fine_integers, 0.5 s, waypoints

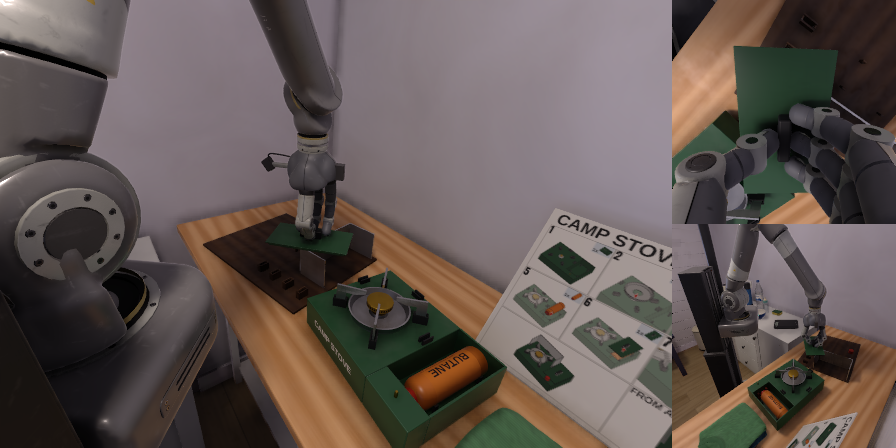R 466 -173 173, 4 0 -100, 99 -13 4, 8, tips 0 -16 175, 30 14 177, 0 15 178, -30 12 177. Base. Camera -157 -255 508, 89 4 -46, 8 -100 5
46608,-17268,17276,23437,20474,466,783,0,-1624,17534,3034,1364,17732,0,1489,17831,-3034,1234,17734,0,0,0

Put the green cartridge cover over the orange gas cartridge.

33081,-31489,18252,18969,24779,379,0,0,-350,16976,3034,899,17517,0,398,17430,-3034,724,17558,-2,0,-2
